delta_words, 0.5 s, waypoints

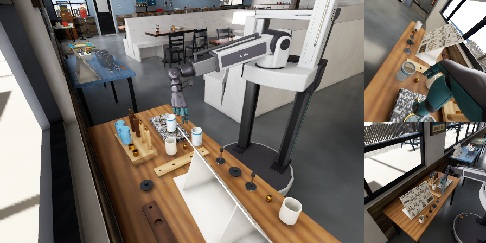R -18 537 902, 0 100 0, 20 0 -98, 72, tips 15 4 122, 24 91 122, 6 91 123, -9 31 78, -18 32 70. Base. Camera 683, -2 53 85, 100 4 0

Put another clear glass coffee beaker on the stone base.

R right 66 down 23 near 45 tipnear 1 ccw 4 open 1t501500500i500501500m500500500r500500499l500500501
